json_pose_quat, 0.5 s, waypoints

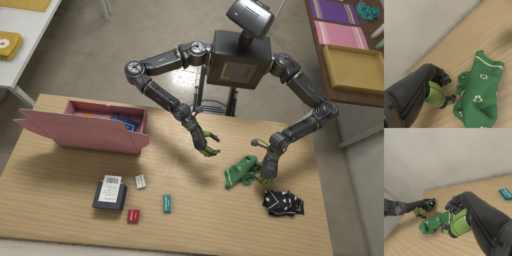R 484 -80 189, 1 88 -48, 100 -1 1, 38, tips 15 21 124, 21 73 125, 4 73 125, -13 74 121, -28 76 109. L 562 157 66, 0 0 -100, -100 8 0, 33, tips 15 -23 125, 21 -71 126, 4 -71 126, -12 -71 122, -28 -73 109. Base. Camera 835 -256 1082, -43 5 -90, -8 99 10
{"right": {"position": [0.484, -0.080, 0.189], "rotation": [0.354, -0.610, -0.608, -0.365], "gripper": 0.038, "thumb": [0.015, 0.021, 0.124], "index": [0.021, 0.073, 0.125], "middle": [0.004, 0.073, 0.125], "ring": [-0.013, 0.074, 0.121], "little": [-0.028, 0.076, 0.109]}, "left": {"position": [0.562, 0.157, 0.066], "rotation": [0.001, -0.678, 0.735, 0.000], "gripper": 0.033, "thumb": [0.015, -0.023, 0.125], "index": [0.021, -0.071, 0.126], "middle": [0.004, -0.071, 0.126], "ring": [-0.012, -0.071, 0.122], "little": [-0.028, -0.073, 0.109]}, "base": [0.000, 0.000, 0.000]}

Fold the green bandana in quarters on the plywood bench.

{"left": {"position": [0.561, 0.153, 0.018], "rotation": [0.005, -0.705, 0.709, -0.003], "index": [0.021, -0.070, 0.126], "middle": [0.004, -0.070, 0.125], "little": [-0.028, -0.072, 0.109]}}
